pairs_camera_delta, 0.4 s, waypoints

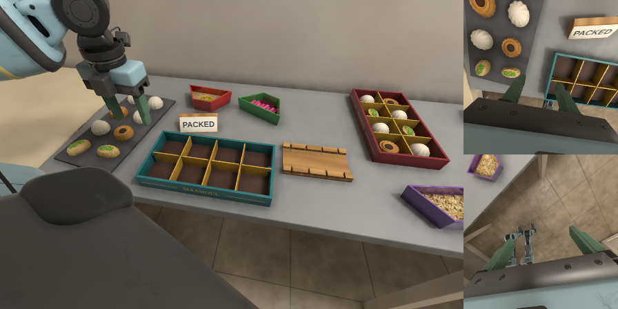R 436 134 54, 0 67 74, 81 43 -39, 110. L -223 -85 468, 0 67 74, 97 18 -16, 60. Base. Camera 405, 0 -67 -74

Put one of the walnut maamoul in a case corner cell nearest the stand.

R: position x=+0 y=+0 z=+0 | L: position x=-46 y=-62 z=+121 rotation rx=+0.6 ry=+13.6 rz=+16.0 | base forward=+0 left=+0 turn_left=+0.0
